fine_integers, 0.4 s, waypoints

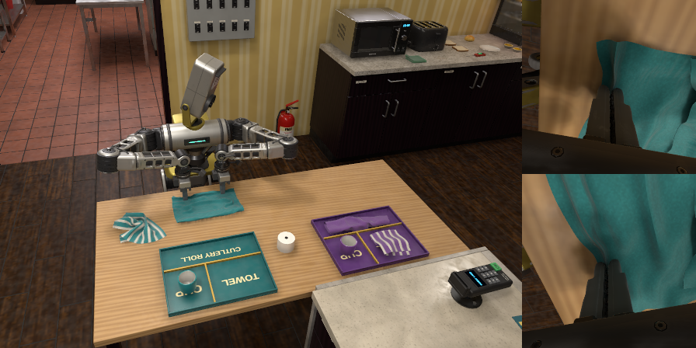R 261 -89 13, 0 0 -100, 100 0 0, 2. L 257 82 13, 0 0 -100, 100 0 0, 2. Base. Camera 1707 -229 1178, -77 26 -58, 29 95 4
26106,-8935,1320,-22251,-22171,-42,187,25668,8248,1318,22214,22207,-76,191,0,0,0

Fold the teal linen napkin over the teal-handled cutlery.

26349,-8876,1780,-22256,-22189,-22,285,25889,8216,1723,22208,22212,-4,288,-1,-2,-1
